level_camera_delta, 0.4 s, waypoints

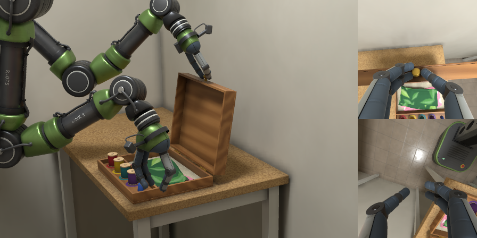R -78 552 1332, 0 100 0, -78 0 63, 30, tips 0 -24 145, 12 23 146, -12 23 147. L 68 370 1747, 43 88 20, 29 8 -95, 14, tips 0 16 145, 12 -15 146, -12 -15 147. Base. Camera 674, -1 28 96, 100 4 0

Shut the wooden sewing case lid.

R500500500t500500500i500500500m500500500 L500500500500500500493t500499500i500506500m500500500 B500500500
